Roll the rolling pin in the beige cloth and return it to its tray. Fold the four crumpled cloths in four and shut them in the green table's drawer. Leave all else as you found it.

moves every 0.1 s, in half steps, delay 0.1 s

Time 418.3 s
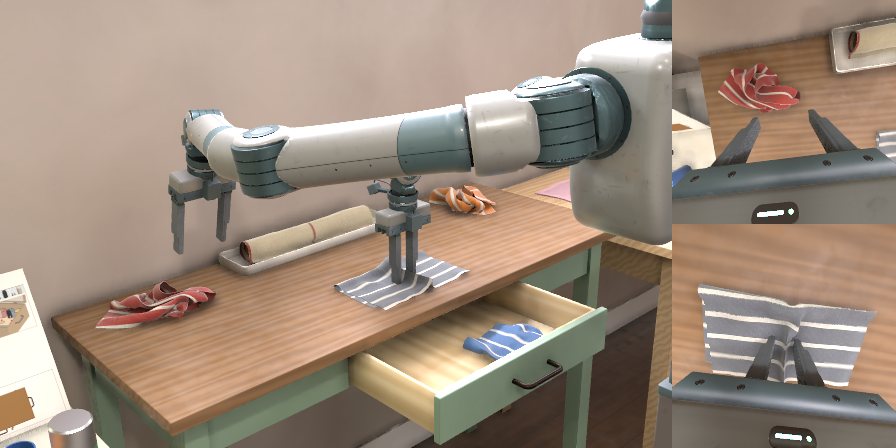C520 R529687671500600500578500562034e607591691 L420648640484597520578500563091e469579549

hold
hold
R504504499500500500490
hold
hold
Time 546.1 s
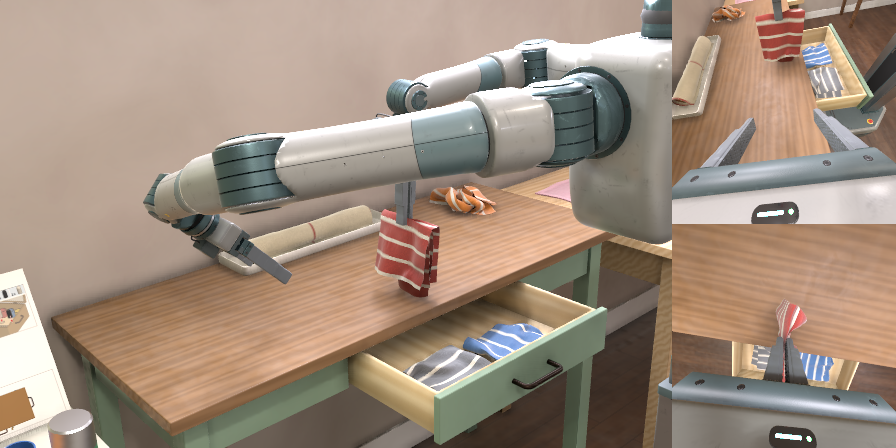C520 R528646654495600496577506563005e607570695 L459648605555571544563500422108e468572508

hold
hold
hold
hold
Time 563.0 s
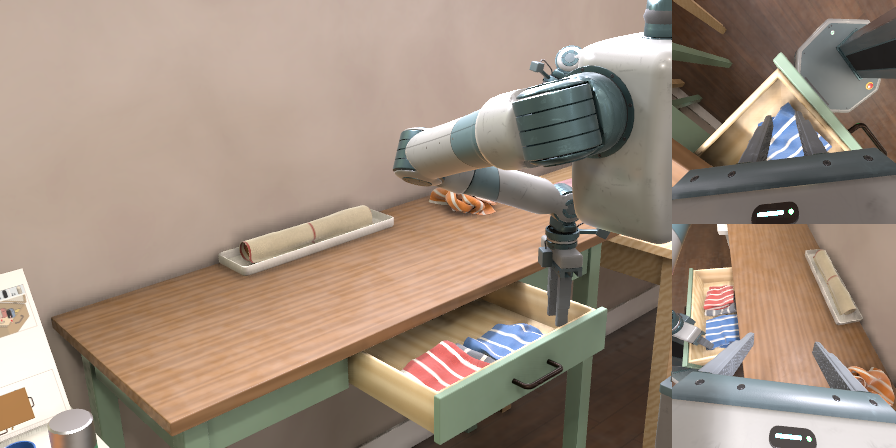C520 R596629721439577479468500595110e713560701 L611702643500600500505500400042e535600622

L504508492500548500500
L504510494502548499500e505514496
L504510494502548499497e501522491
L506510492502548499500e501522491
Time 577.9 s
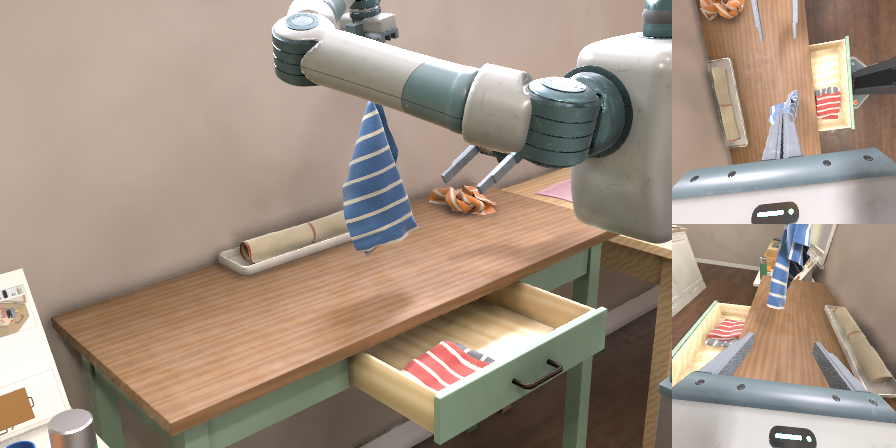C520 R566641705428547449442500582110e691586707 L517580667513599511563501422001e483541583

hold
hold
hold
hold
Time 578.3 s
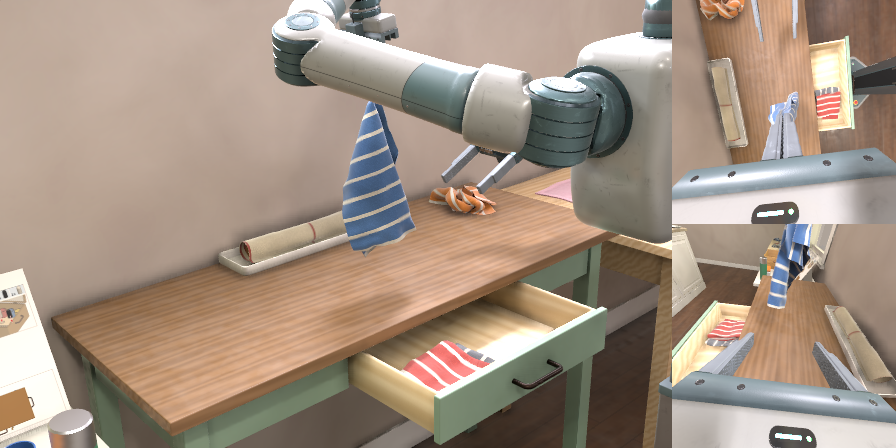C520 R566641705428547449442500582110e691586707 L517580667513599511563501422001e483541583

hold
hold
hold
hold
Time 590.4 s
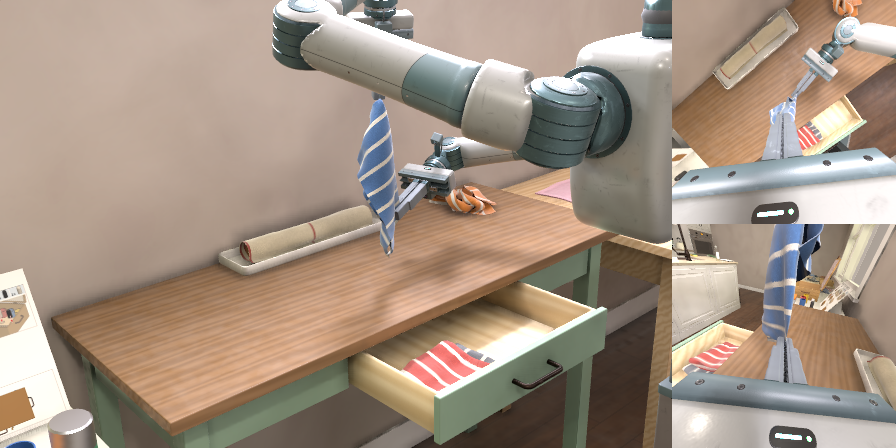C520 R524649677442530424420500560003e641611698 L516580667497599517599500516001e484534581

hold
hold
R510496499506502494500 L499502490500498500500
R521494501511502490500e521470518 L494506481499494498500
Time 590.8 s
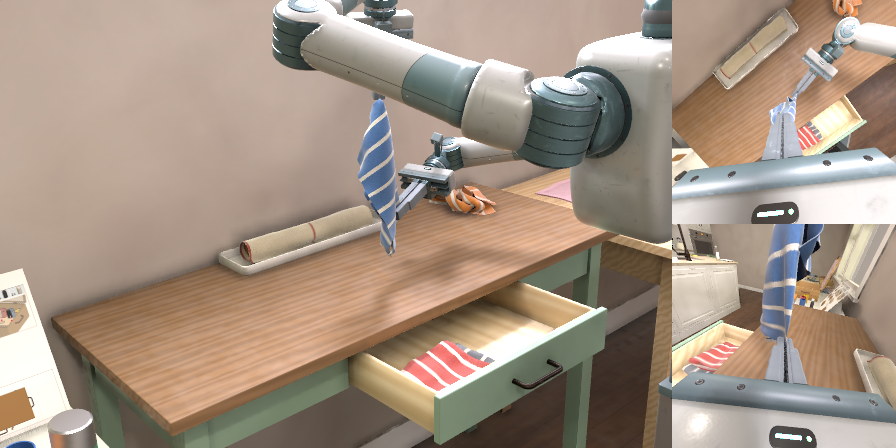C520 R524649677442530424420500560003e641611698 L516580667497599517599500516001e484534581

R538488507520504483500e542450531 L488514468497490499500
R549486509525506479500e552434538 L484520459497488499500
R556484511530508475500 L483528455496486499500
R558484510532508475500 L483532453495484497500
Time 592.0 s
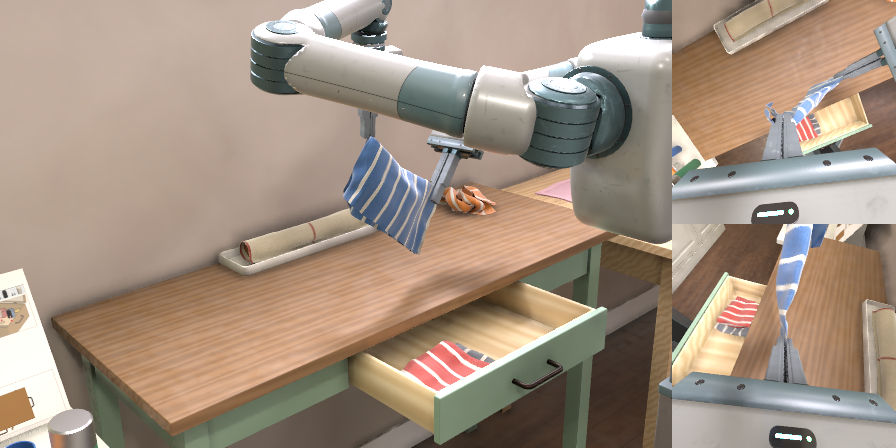C520 R547643682457579455428500569003e660577711 L509597649497600509592500539001e475542568

R544484500530506469500 L494572464495482497500
R541484497530508469500 L497576465495482497500
R541484497530508469500 L500578466495484497500
R538486494528508470500 L503582470495484497500
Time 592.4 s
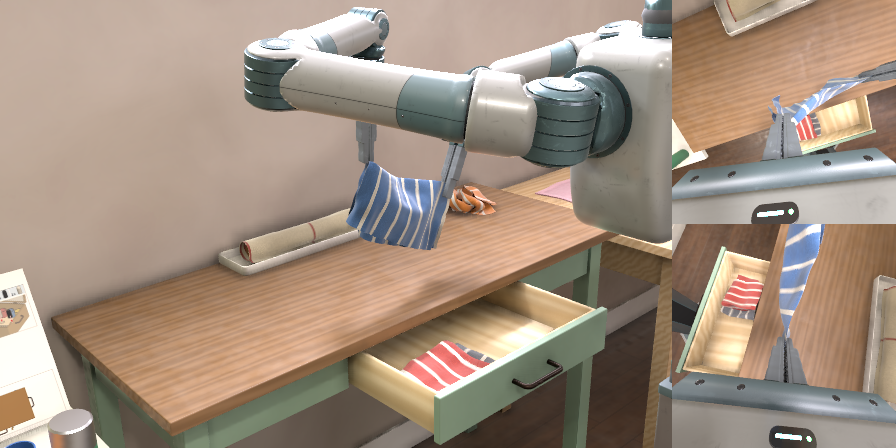C520 R554641682470591471431500572003e658564712 L508609644497600506588500548001e473548564

R535486493527508468500 L506584473495484497500
R533488491527508468500e439442488 L508588474495482497500
R530486488527508468500e432440484 L511588475495482497500
R527486487526508470500 L511590477495482497500
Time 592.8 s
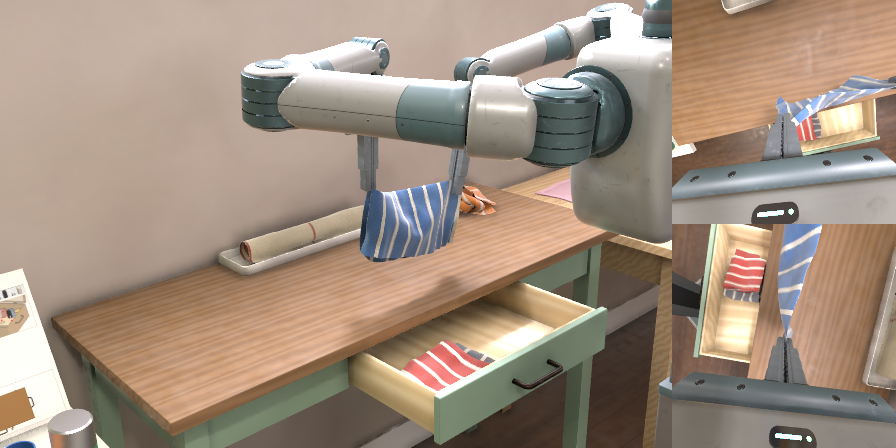C520 R559639681485598486434500575003e651554711 L509623640498600503583500556001e471556562

R523488486523506474500 L513578481497486497500
R519492487518506477500 L512562486497488497500
L510538491
R507496496506502492500
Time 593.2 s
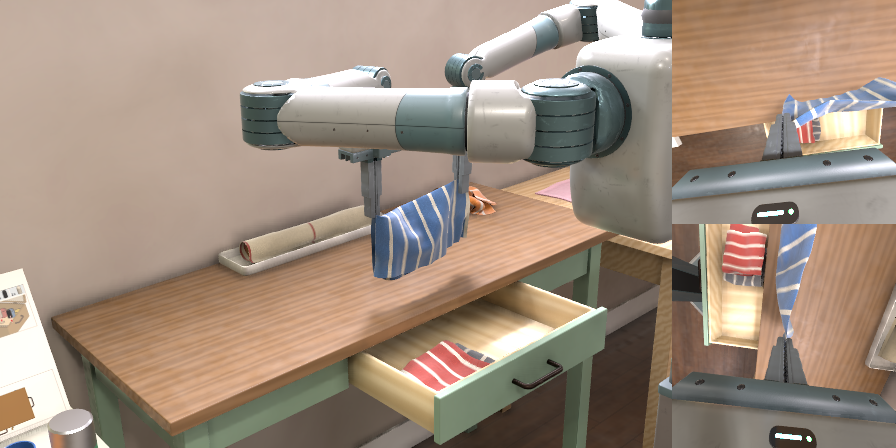C520 R563637679499600499437500577003e642546708 L511636637500600501578500562001e471563562

hold
hold
L502498499
hold
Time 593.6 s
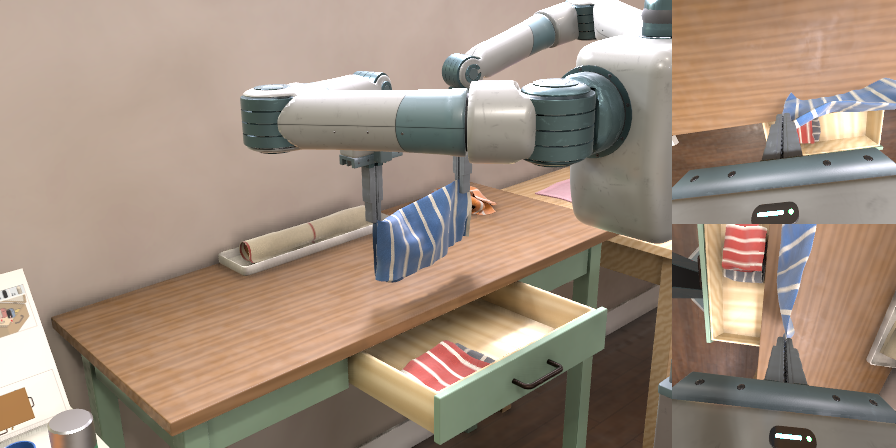C520 R563637679501600500437500578003e639545707 L511637637500600500578500563001e471565562

hold
hold
R502500499 L504498499
L504498501
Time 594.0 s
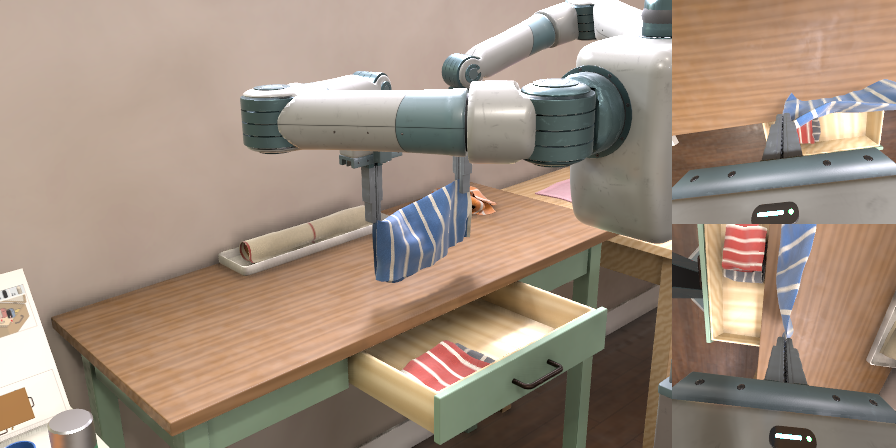C520 R563637679501600500437500578003e639545707 L511637637500600500578500563001e471565562

hold
hold
hold
hold
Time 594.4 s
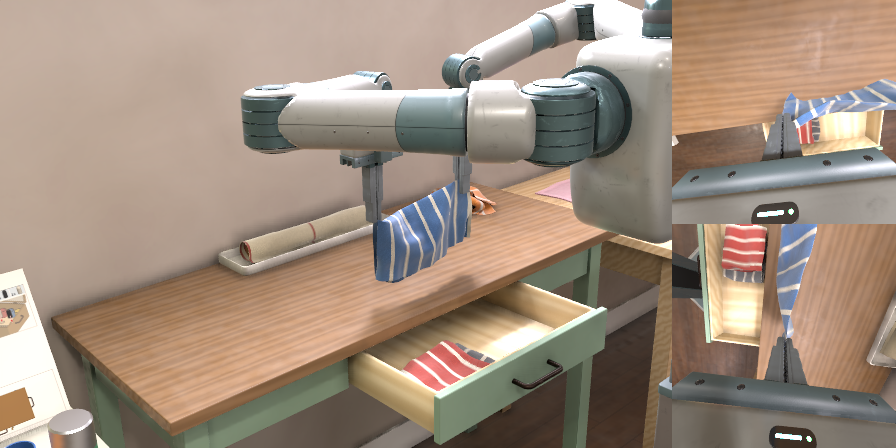C520 R563637679501600500437500578003e639545707 L511637637500600500578500563001e471565562

R519498481 L516498478e498498494
R536500461 L532500456e494496483
R559504435501500502500 L552502428
R572508418e520500504 L566504411
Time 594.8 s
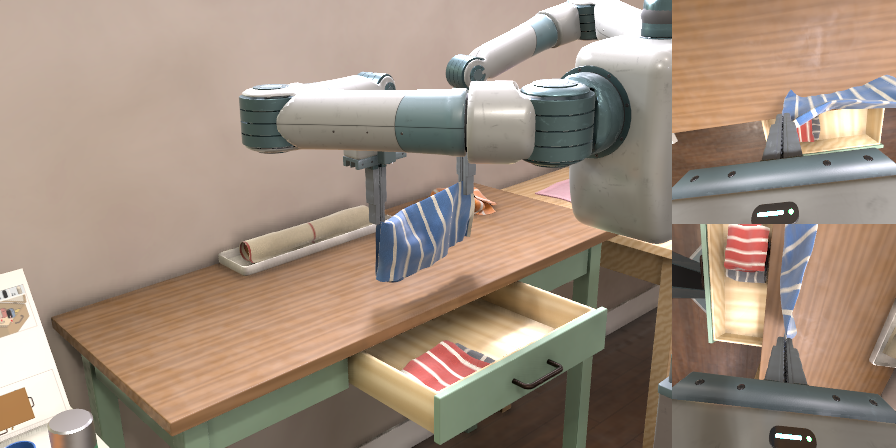C520 R566638676501600501437500578003e640545707 L514638634500600500578500563001e471565561

R575514414e518502505 L569508408
R567520421498500501500e509508503 L561512417
R553528436e503514503 L548516434
R541532453 L535520453
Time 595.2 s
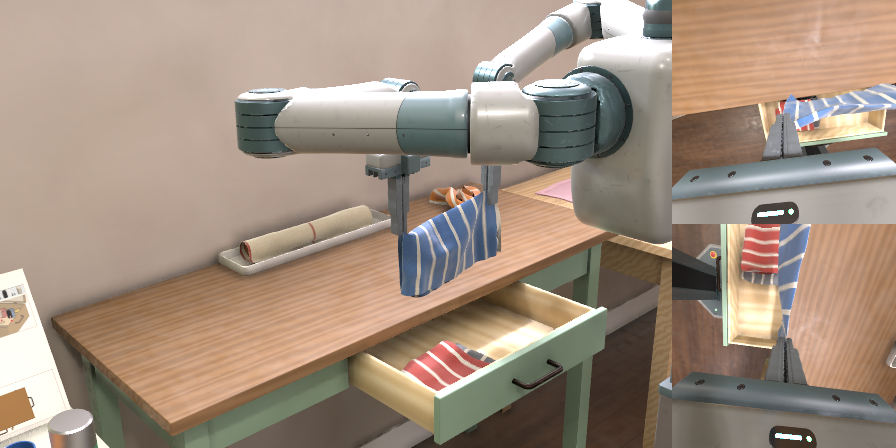C520 R577640663499600501437499578003e643545708 L524639620500600501578500563001e469565556

R526538470 L520528472
R512544486 L509536489
R502552499 L499548503
R494558508 L488558514
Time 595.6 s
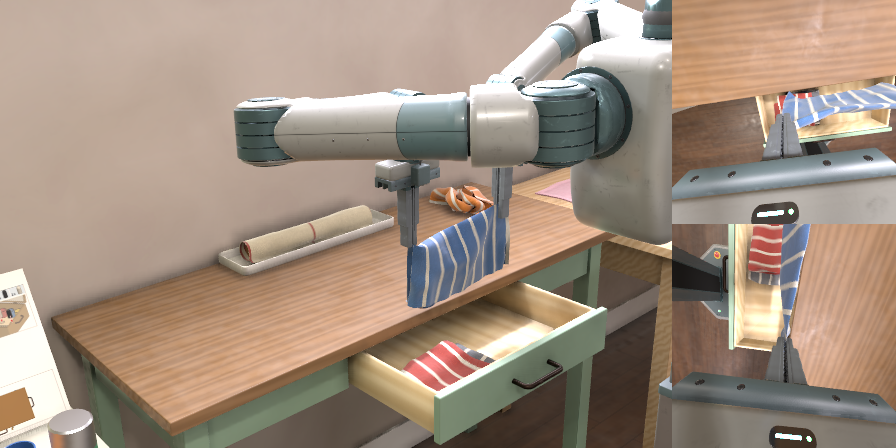C520 R581647659500600500437500578003e643548709 L527644615500600500578500563001e469568554

R489550516 L480554523
R482538523 L475542531
R475524531 L469528540
R471516539 L464518545e506502519
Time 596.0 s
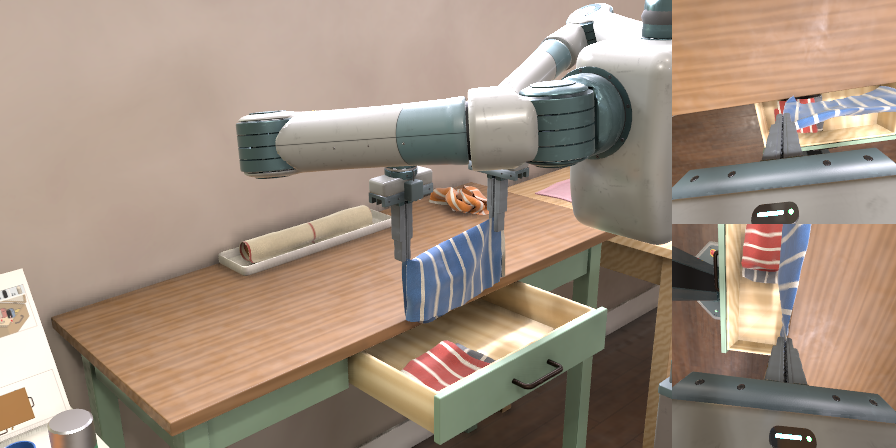C520 R579655662500600500437500578003e641554709 L524652619501600500578500563001e469574555

R466512545 L460514551501500502500
R463512548 L459512554
R463514548498500501500 L459516554500500500500
R464516545497500499500e487510498 L460518551
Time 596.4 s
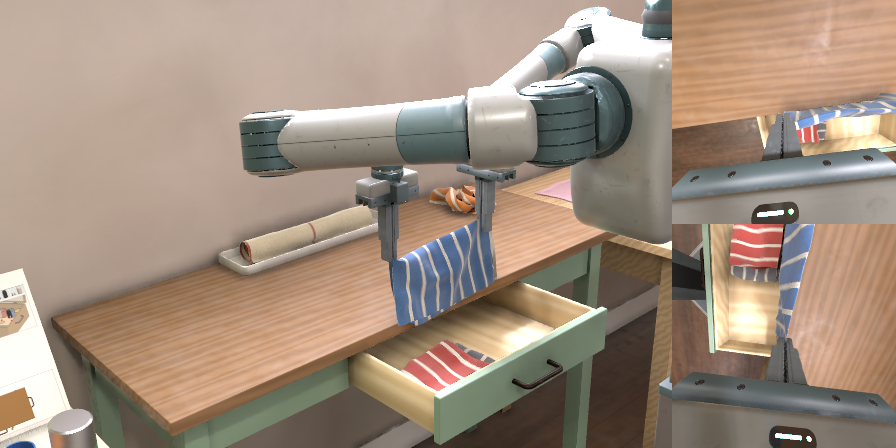C520 R573657669500600500437500578003e640556709 L517655628500600500578500563001e470574558

R468518542495500497500 L461522549497500499500
R469520540494500496500 L464524545497500499500
R470524537494502494500 L466528545497500497500
R468528538492502494500 L466530543497500497500
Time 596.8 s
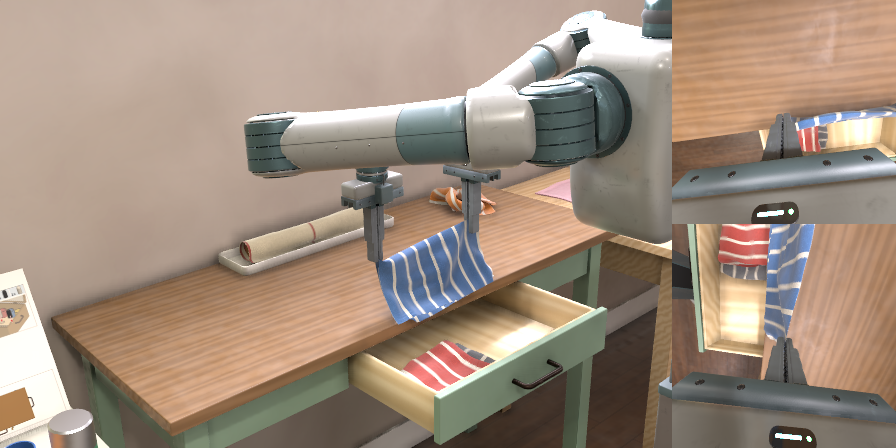C520 R567660676502600497437504577003e638558709 L511659636501600498578500563001e472576562

R469530540492500494500 L468532542494500496500
R469534540489500493500 L467536540494498496500
R469536540489500493500 L471538539494498496500
R470538537489500491500 L471540539494500496500
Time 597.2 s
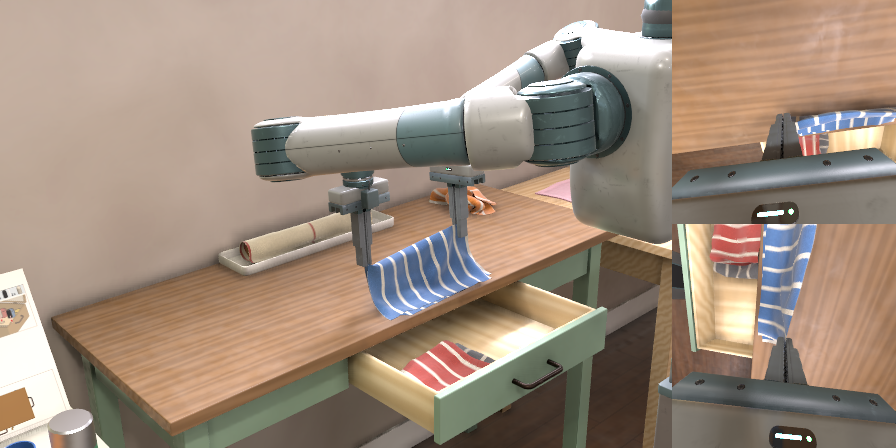C520 R562666682506599491437511577003e634563708 L505665643504600495578500563001e474579567

R470538537491500490500 L470540537494500496500
R470538537491500490500 L470538537494500496500
R471538539491500490500e446542476 L470540537494500496500
R470538537489500491500 L470540537494500496500
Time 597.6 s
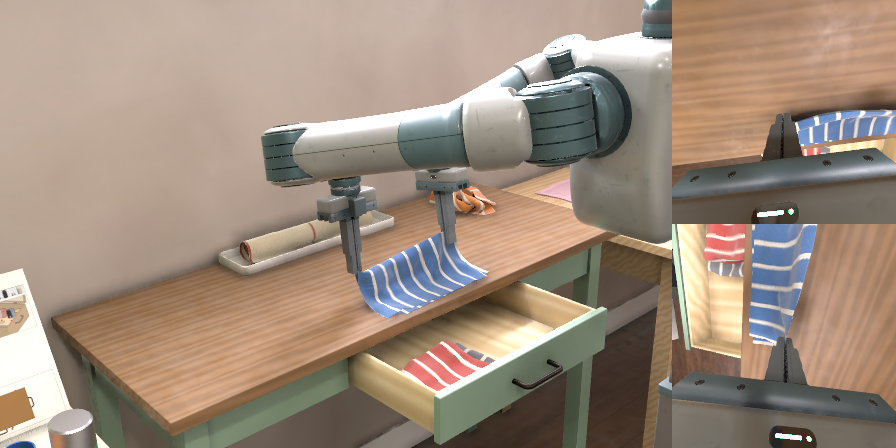C520 R557672689512598485438519576003e628570705 L500671649507599491578500563001e477583573

R471538539489500491500 L471540539494500496500e536520558
R470536537489500491500 L471538539494500496500e540524556
R469534540489500493500 L469536540494500496500e545524565
R471532539491500492500 L468534538494500496500
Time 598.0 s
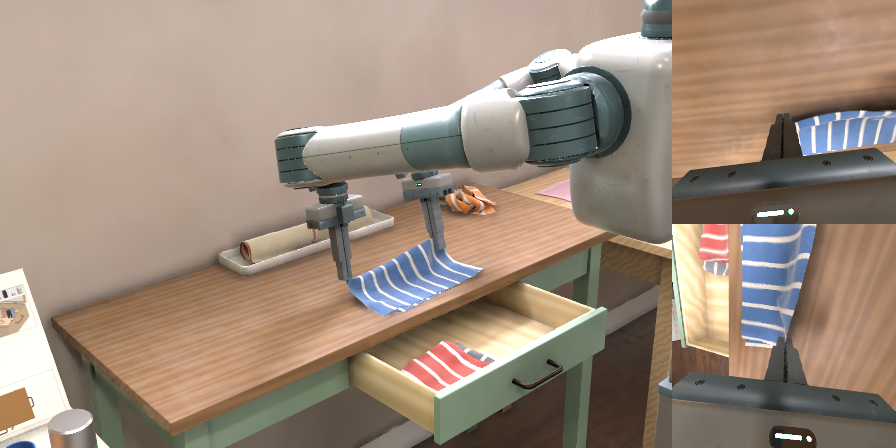C520 R552678695518596478439528575003e619578701 L495678655511599487578500563001e482587581

R473526534492500494500 L473528534495500497500
R479518526494500496500 L479520526
R488510514 L488512514498500501500
L496504506
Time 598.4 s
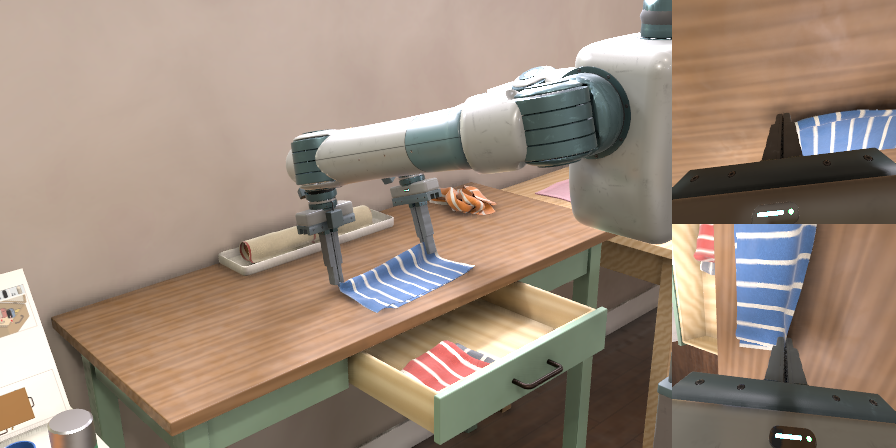C520 R547683701521594473441534573003e609585694 L490683661513598484578500563001e489590589

hold
hold
hold
R502488499505500503500 L500484500503498503500
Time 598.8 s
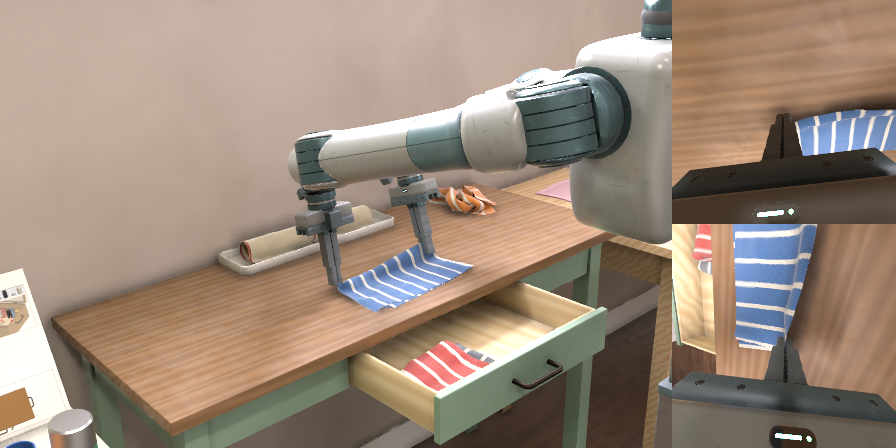C520 R546683701521594474440534573003e607587692 L490683661513598484578500563001e490591591

R501474502508500506500 L500470500508498506500
R498454507516500511500 L498446501514500510500
R495440510520500515500e536438532 L497430503517500513500
R492430513523500518500 L496420506520500515500
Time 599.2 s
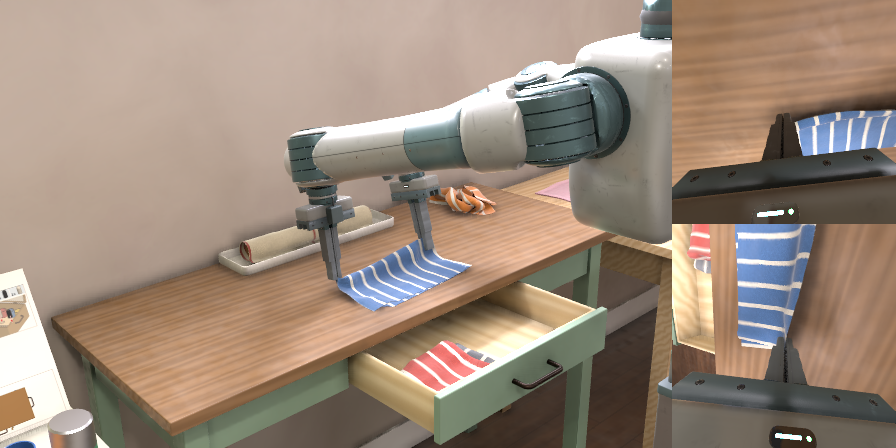C520 R546679702518596479439527575003e610583695 L489679662509599488578500563001e487589588

R489428516523500520500 L494418506520500515500
R487428517521500518500 L492420507516500511500
R485428520518502515500 L490420509514500510500e481454481
R482428523514502512500 L488422514511498507500e489456493
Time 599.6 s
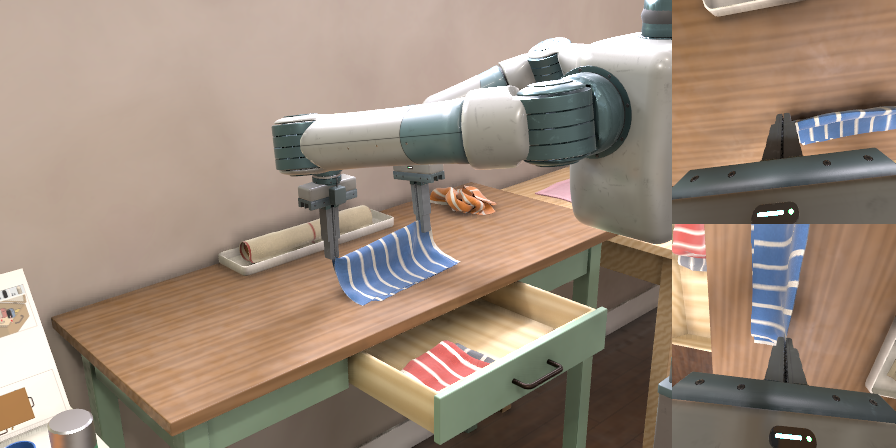C520 R544668705507599491437511577003e618571701 L488666663501600499578500563001e481581581

R478430528514500510500 L485424520508498506500e496458501
R475430533514500510500 L479424526506500504500e504462511
R471432539514500510500 L475426531506500504500e508466518
R468430542512500511500 L470428537506500504500e513468525
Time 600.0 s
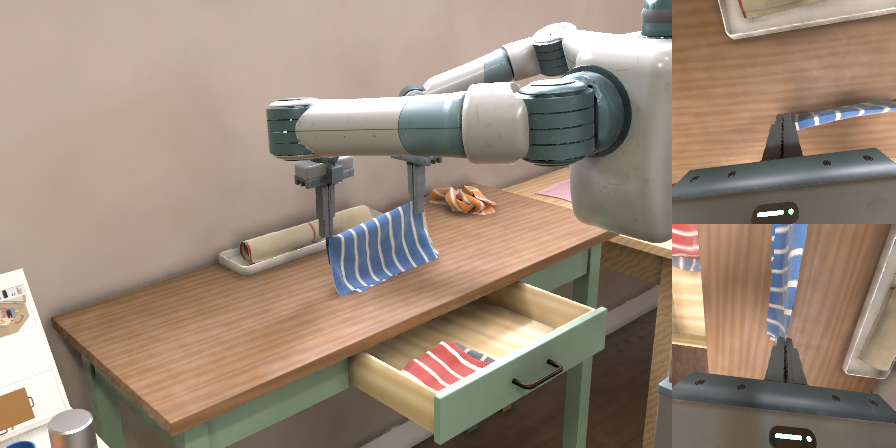C520 R540657710501600499437502578003e620563702 L485654667498600503577500563001e479574580

R466434545512500511500 L469432540506500504500e514470531
R468442542511500509500e482482491 L471440539506500504500
R473456534e479486488 L476452531504500505500
R483468520506500504500e480488492 L485468520
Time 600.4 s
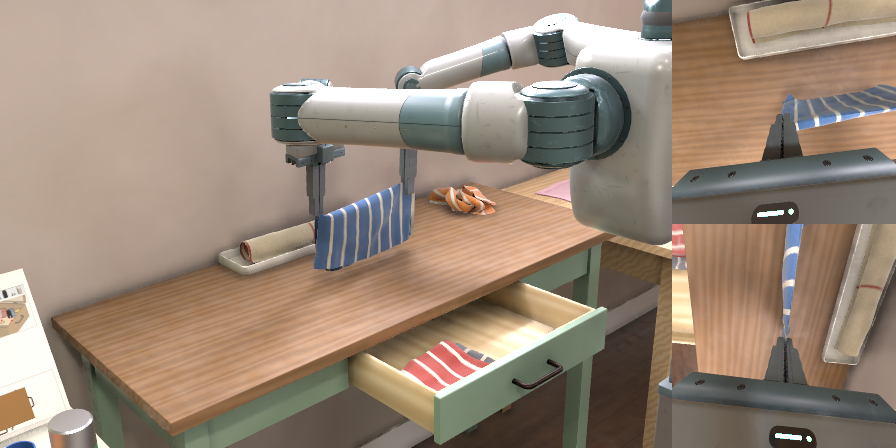C520 R535648717496600505437494578003e620558702 L480644673496600506577499563001e481568583

hold
hold
R502496499
hold
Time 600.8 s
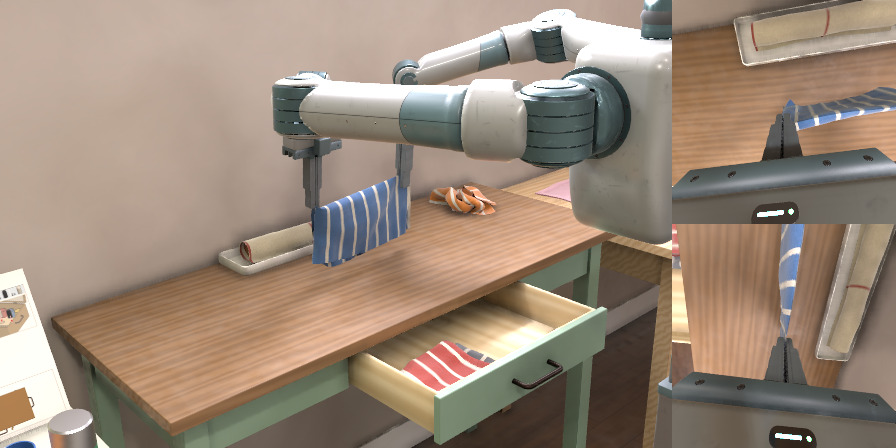C520 R533645719495600507438491578003e618556701 L478641675494600507577500563001e482566585

hold
hold
hold
hold
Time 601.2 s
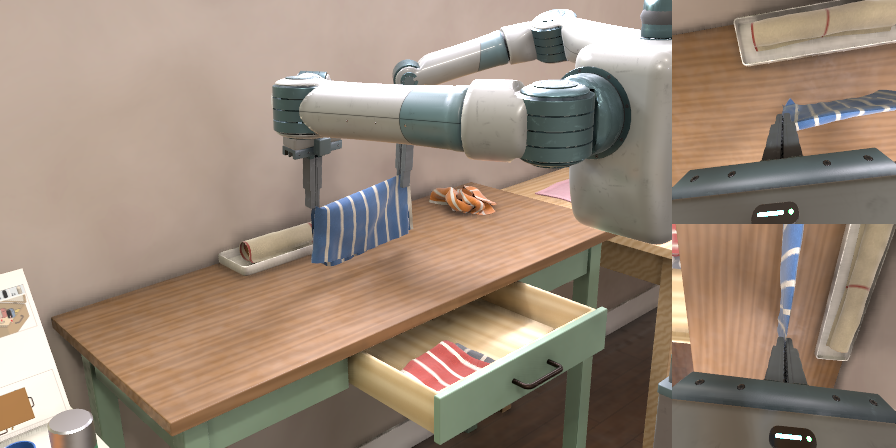C520 R533645719495600507438491578003e618556701 L478641675494600507577500563001e482565585

hold
hold
hold
hold
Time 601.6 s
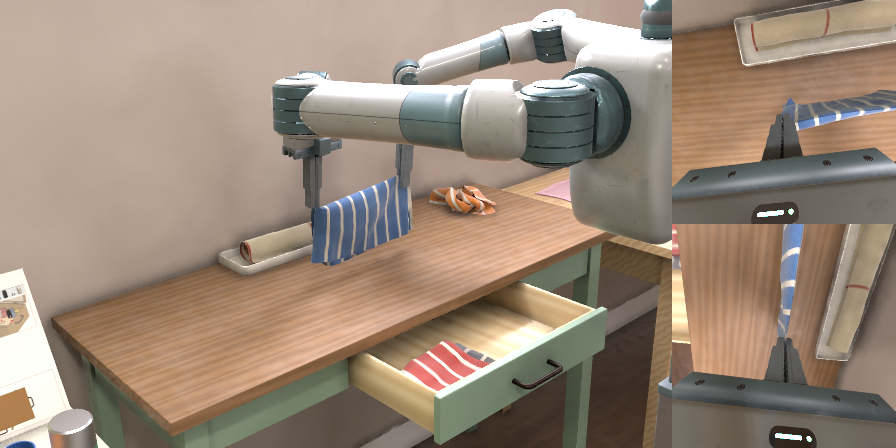C520 R533645719495600507438491578003e618556701 L478641675494600507577500563001e482566585

hold
hold
R504508494 L507508496497500497500
R508518491 L510518491494500496500
R513532483497498499500 L516532484491500492500
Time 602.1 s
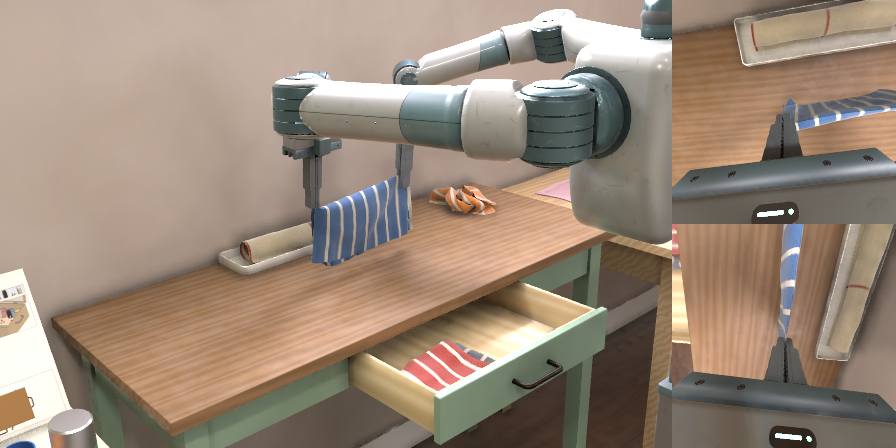C520 R533645719495600507438491578003e619556701 L478641675495600507577500563001e482566585

R518538477 L522540476489500491500
R524538469 L527542468491500492500
R529532465 L532536462
R533526460503500501500 L534530455
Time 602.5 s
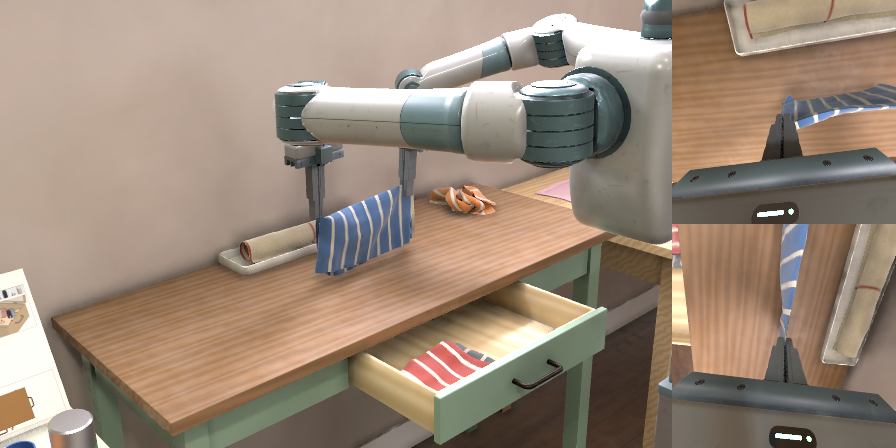C520 R535651716495600506437493577003e620559702 L481647672499600501577500563001e482569586

R536522457 L539526451
R536522455e520502508 L541526451
R534524457503500501500e517502507 L539526451
R532526458503500503500e521502508 L536528455
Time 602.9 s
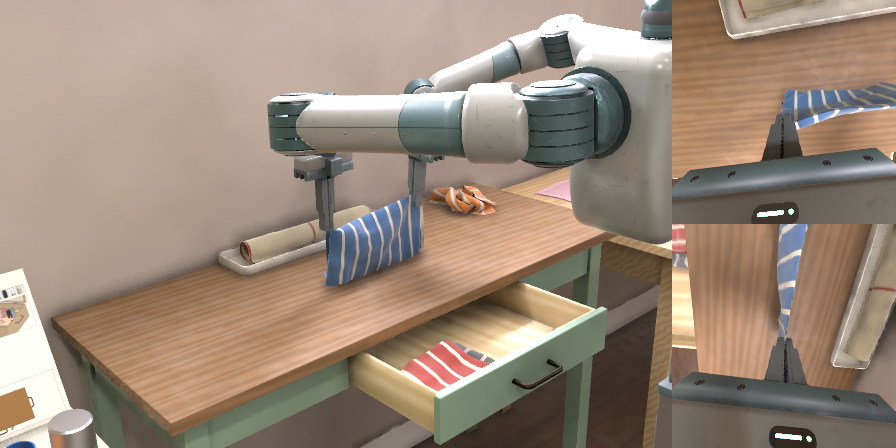C520 R540655709495600507437491577003e624559704 L487652665500600501577500563001e479572580

R533528460503500503500e521506508 L536532455499500498500
R532526458504500505500 L536532455
R535526459 L536532455
R533528460506500504500 L536530457
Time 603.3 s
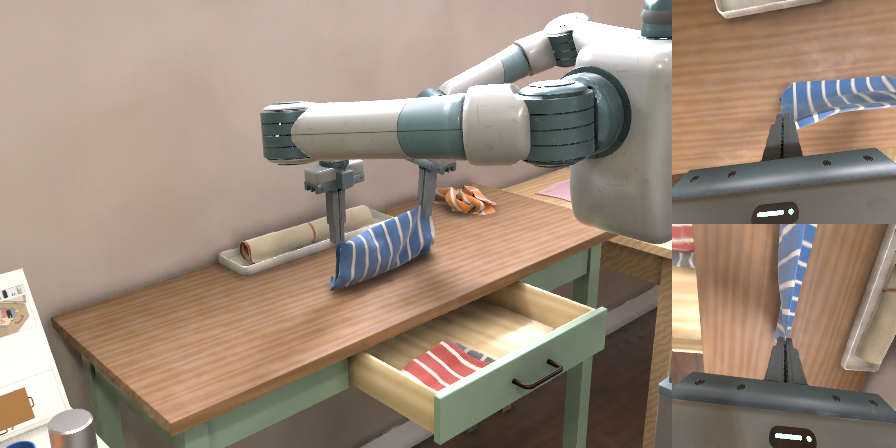C520 R545660703493599509437489577003e628559705 L492658658500600501578500563001e477575575

R533530460506500504500 L534532457
R531534460506500504500 L532534458
R532534462506500506500 L533536460
R530536463506500506500 L533538460e498520486
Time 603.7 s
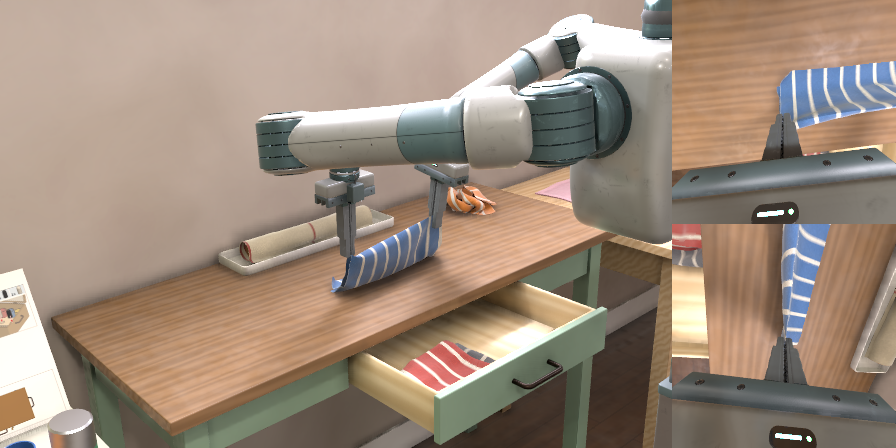C520 R550665697490599512437485577003e631560707 L498663651500600501578500563001e475578570

R530536463508500506500 L533538460e498518486
R530536463508500506500 L533538460
R530536463508500506500 L533538460
R531534460508500506500e507524502 L531538460
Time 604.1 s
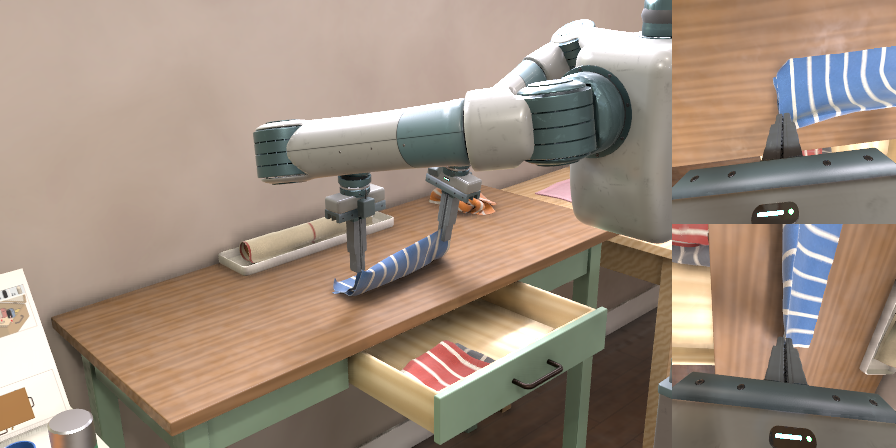C520 R555671691487598516438480576003e633563707 L503669645500600501578500563001e474581567

R531534460509500508500e504530501 L531538460
R531534460509500508500e502530499 L531536460
R533536460509500508500 L531538460
R533530460509500508500 L533536460
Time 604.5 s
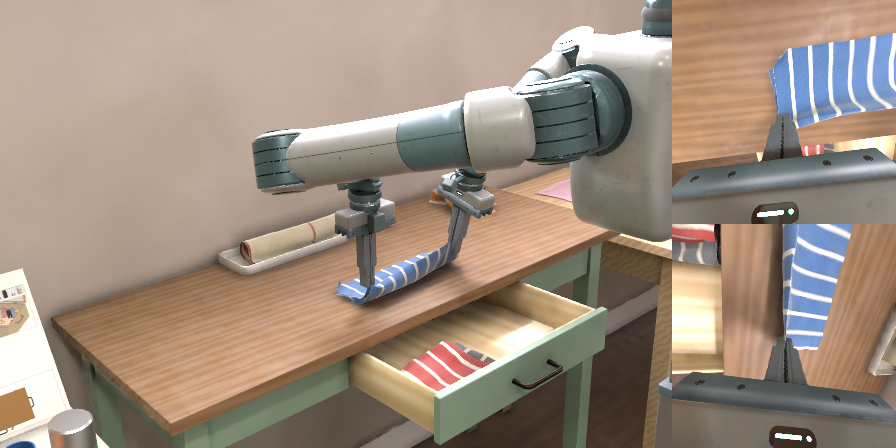C520 R560677685483596520439474575003e634568707 L508676639500600501578500563001e474584564

R533528460509500508500 L533534460
R531522465508500506500 L531528465
R524518471506500504500 L524520471
L515512482
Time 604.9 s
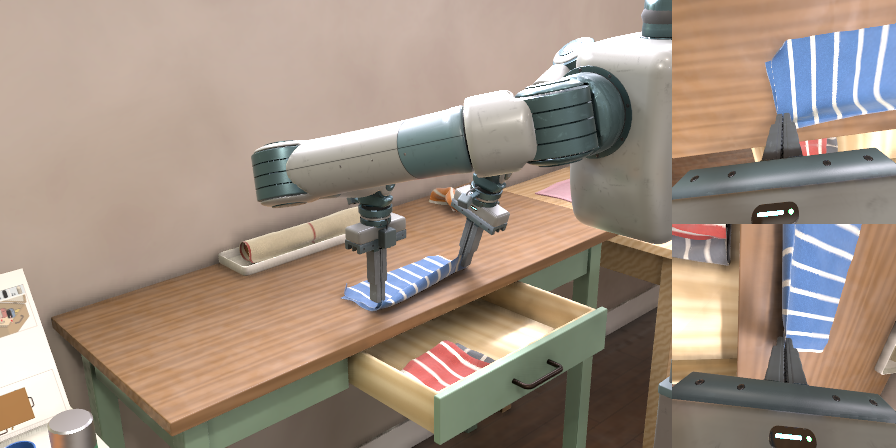C520 R565682679480595525440468573003e635574707 L513682633500600501578500563001e474589561

R507504489
hold
hold
hold
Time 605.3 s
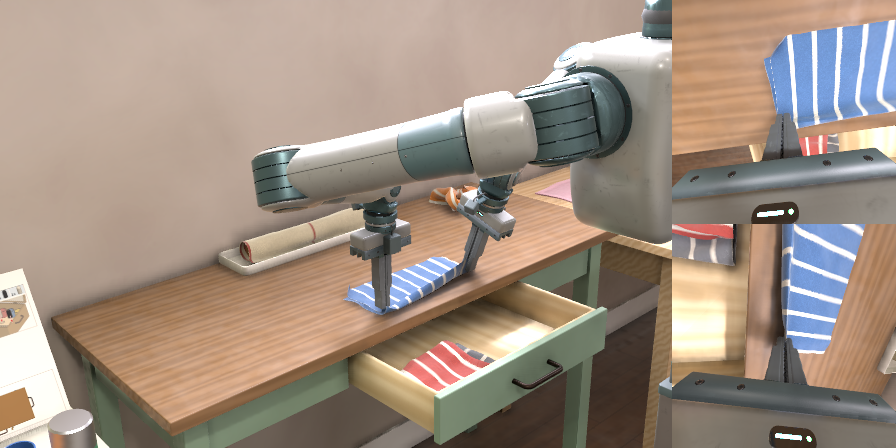C520 R566683677479594526440466573003e636576707 L514683631500600501578500563001e474590560

L503494497504500505500
L503490497511500509500
L503484495520500517500e492492484
L504482492526500523500
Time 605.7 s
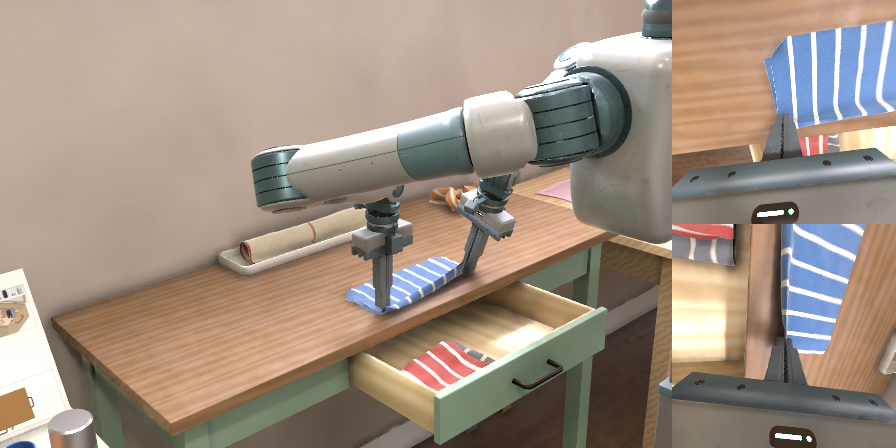C520 R566683677479594526440466573003e635576707 L515683631497600504578500563001e474590560

L506480492531500525500
L506484492532500527500
L506486494534500527500
L508492493534500527500
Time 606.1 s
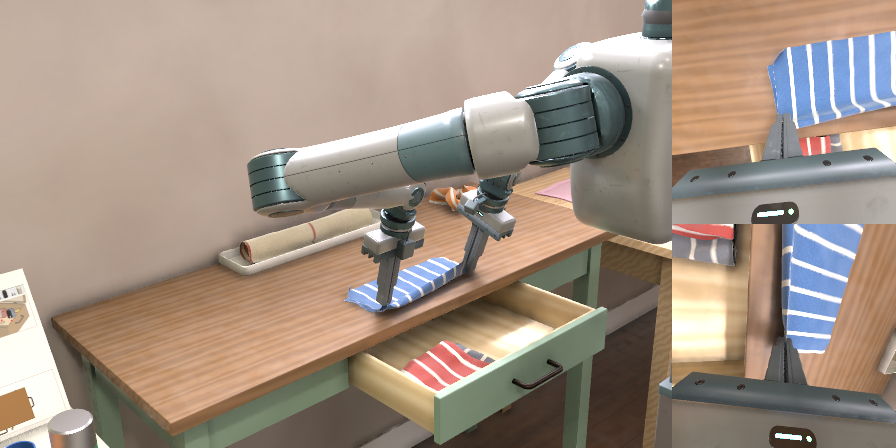C520 R566683677479594526440466573003e635576707 L515680630483597520578500563001e473590556

L508494493534500527500
L510500491534500527500e511548484
L509504489535500529500e516556484
R502498499503500501500 L509510489534500527500e518558486
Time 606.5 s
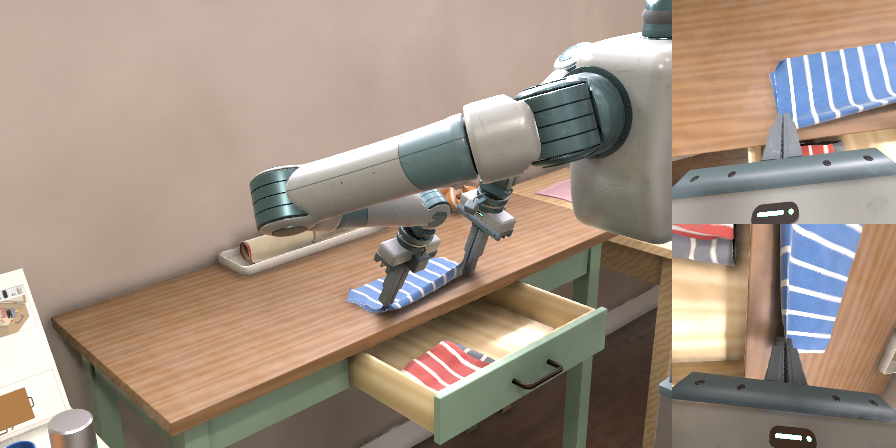C520 R566683677479594526440466573003e635576707 L516680629469588537578501563001e474596552

L510510491531500524500
L508508493525500517500
L506504494514500512500
hold
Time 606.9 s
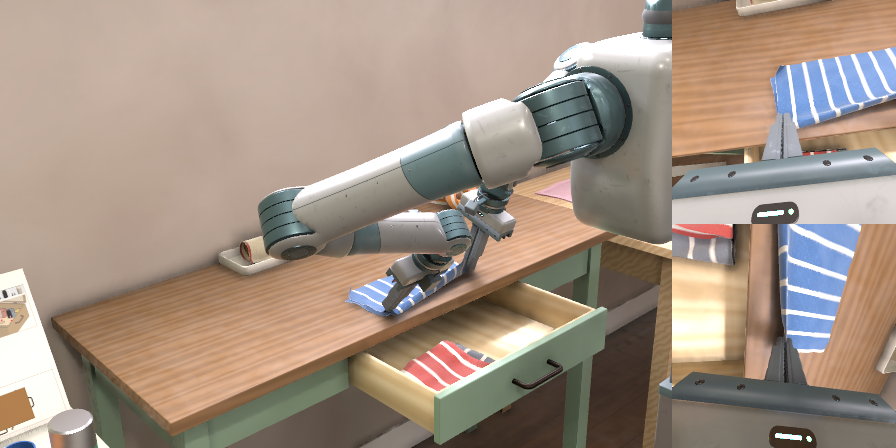C520 R566683677478594527441465573003e635576707 L517681627459576550578500563001e476605550

hold
hold
hold
R501498497497500499510 L502498499500500500510
R503498497497500499517 L502498499499500498517
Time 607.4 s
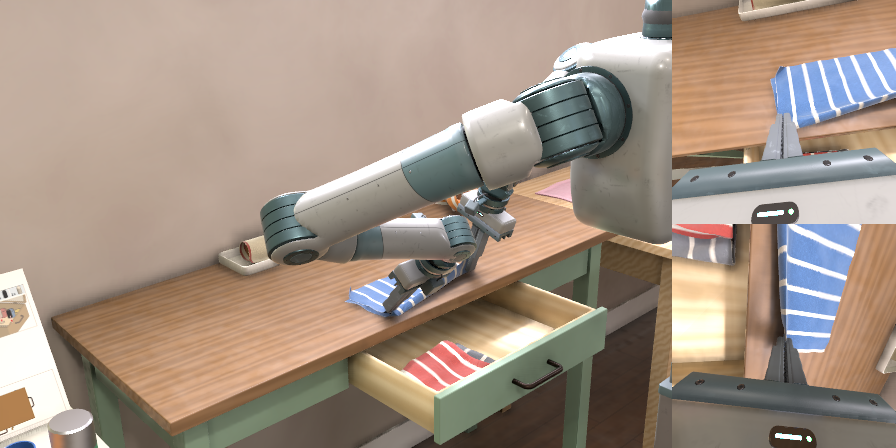C520 R566683677478594527441465573003e635576707 L517682627458575552578500563001e477607549

R503498497497500497500
R504496499497500499510 L501498497497498499509
R504496499497500497500 L501496497497498499500
R503494497495500497500 L503494497497500497503
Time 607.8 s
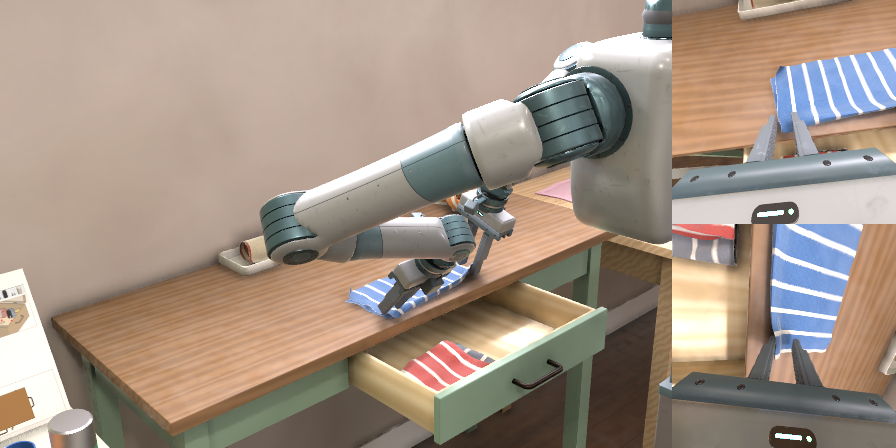C520 R567683677480595525440467573030e635576707 L517682627458575551578500563027e477607549

R505486496492500494500 L507488496494500494500
R504476494489500493503 L510480491488500489500
R506462492486500490500e499458503 L514464485483500487500
R507450489486502490504e499450503 L515454480482500485505
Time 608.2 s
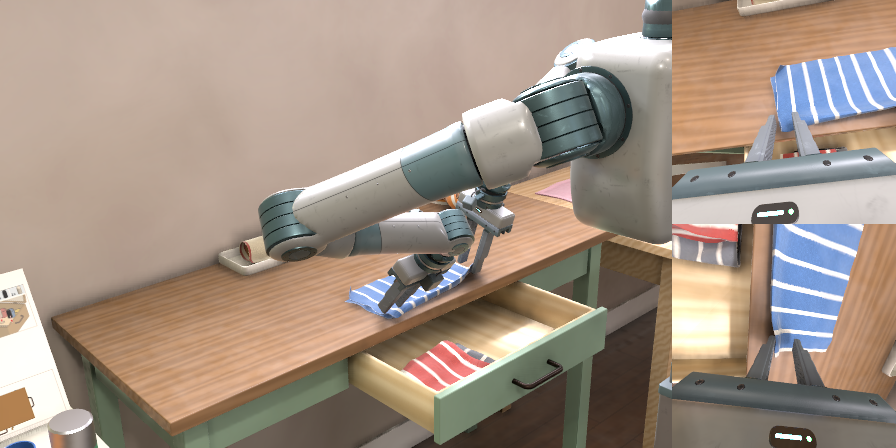C520 R567682677482596522439472574033e636573708 L518680627461578548577500563030e476605550

R508444491486506490500e501446504 L513450483482500485500
R509444495487510492507 L513454487483500487500
R513446506490520495500 L510458497483500487500e487450519
R518446522492530501508 L509462508484500489505
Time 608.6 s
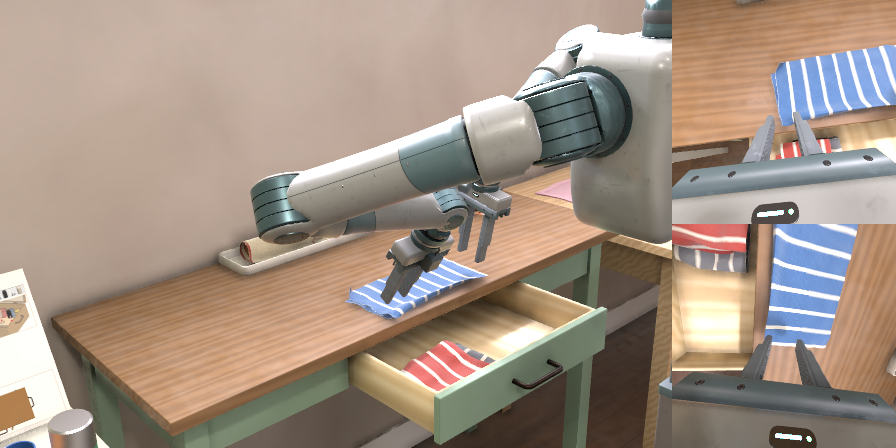C520 R568674675488598515440481578044e636566708 L520674624467585541577499563035e474598550

R526450540492536502500 L508464518484500489500
R533450555495540504507 L511468526486500488500
R540452569495540504500 L509468535486500488500
R545452578495540504508 L511470541486500488505
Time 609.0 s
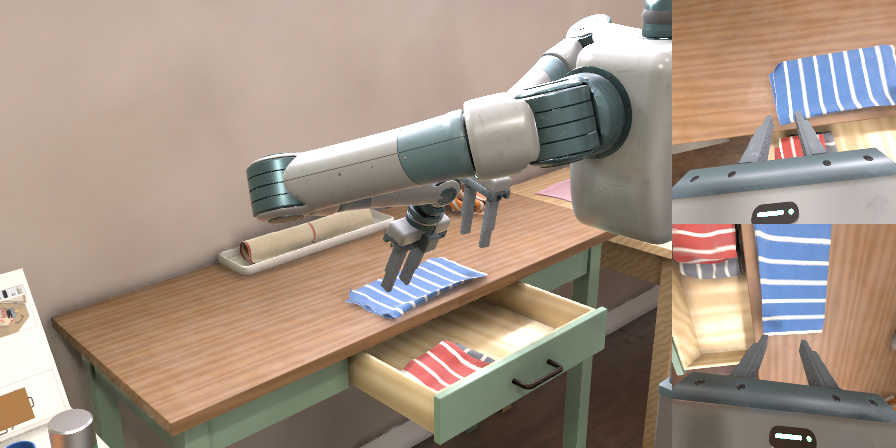C520 R571666680490599512455484588059e644560710 L521668626473591533577500563040e472591555

R550454587495540504500 L511472545486500490500
R551456591495540504507e586476505 L513474546486500490503
R552460594495540504500e583480502 L513478546486500490500
R551464593495540504507e578480500 L513480546486500488500
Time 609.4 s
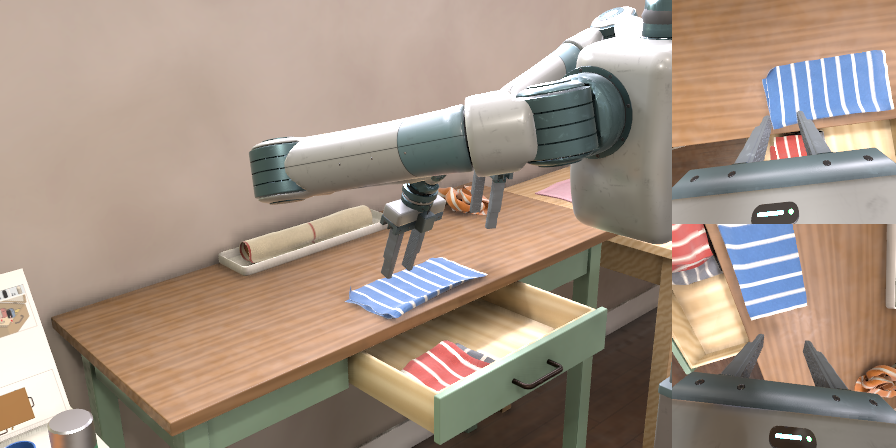C520 R578658694490599512476486596074e658557712 L522664633479594525577500563048e473586561

R550470589495540504500 L512486542487500487500
R544472584497538503506 L513490540488500489503
R541476581497536505500 L514494535491500490500
R536478579500532506505 L515498533491500492500
